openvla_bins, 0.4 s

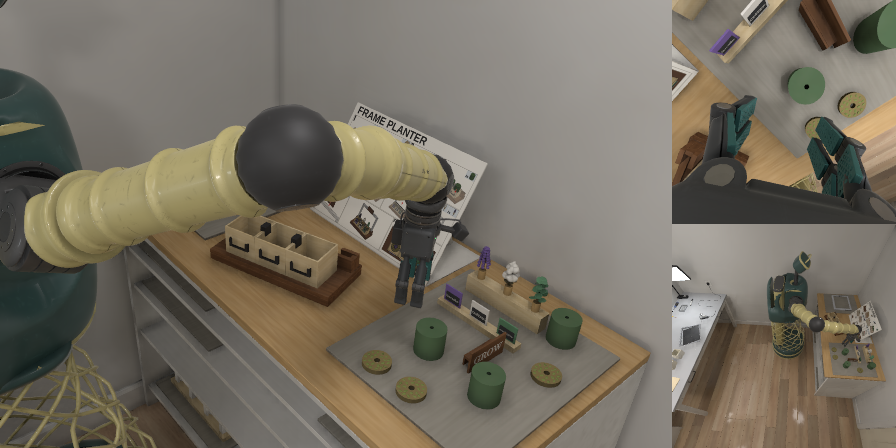R 147 116 1298, -5 84 53, -27 50 -82, 78. Base. Camera 915, 4 -85 -53

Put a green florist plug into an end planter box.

155 162 120 127 162 150 177 128 128 128
